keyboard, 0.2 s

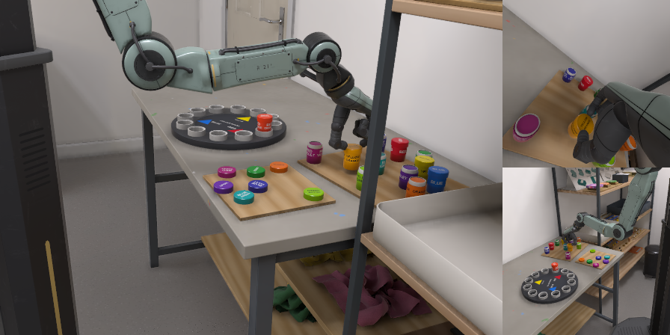R 254 404 1098, 0 100 0, 93 0 37, 22, tips 22 27 130, 23 82 131, 8 54 76, -13 52 67. Base. Camera 1273, 1 39 92, 100 -3 0

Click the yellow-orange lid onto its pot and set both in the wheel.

> a12 r32 w25 q2 x15
